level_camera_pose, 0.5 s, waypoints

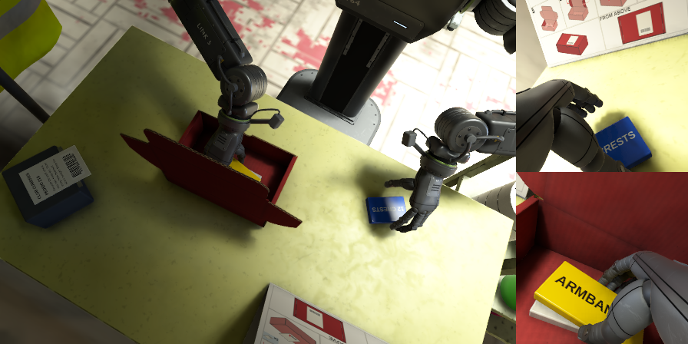R -2 697 253, 18 97 -14, -62 0 -79, 50, tips 12 9 105, 18 71 105, 4 71 105, -10 71 102, -23 70 92. L 342 677 176, -31 95 -1, -4 0 100, 81, tips 13 7 104, 18 -86 105, 3 -87 105, -11 -87 102, -24 -86 87. Base. Camera 730, 7 94 34, 100 -8 0
R499674313518597486438500421050t500500500i500500500m500500500r500500500l500500500 L586669294469595499496500600081t500500500i500500500m500500500r500500500l500500500 B500500500

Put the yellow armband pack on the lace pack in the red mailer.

R499674313518597486438500421058t500496500i500504500m500503500r500505500l500504501 L586679294469595499496500600059t500487501i500510500m500510500r500510500l501506503
